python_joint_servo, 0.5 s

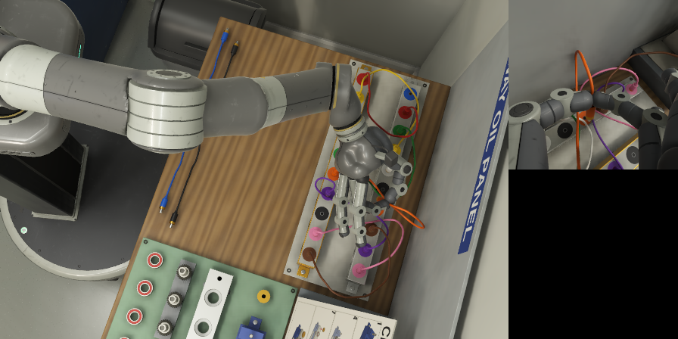R joints 20 61 36 93 88 -75 56, 787 -114 139, 52 -62 -59, -73 -68 7, 0, tips 0 -12 158, 30 97 175, 0 7 161, -30 97 175. Torso joints 871. Base. Camera 543 -364 1408, -2 23 -97, 99 10 0
arm.servo_j([0.357, 1.061, 0.632, 1.621, 1.538, -1.314, 0.977])
arm.gripper.move(0.000)
arm.move_thumb(0.000, -0.012, 0.158)
arm.move_index(0.030, 0.097, 0.175)
arm.move_middle(0.000, 0.007, 0.161)
arm.move_ring(-0.030, 0.097, 0.175)
torso.move(0.871)
base.move(0.000, 0.000, 0.000)

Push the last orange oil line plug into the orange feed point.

arm.servo_j([0.332, 1.188, 0.591, 1.534, 1.425, -1.315, 1.043])
arm.move_thumb(0.000, -0.005, 0.154)
arm.move_index(0.030, 0.095, 0.176)
arm.move_middle(0.000, -0.007, 0.152)
arm.move_ring(-0.030, 0.094, 0.177)
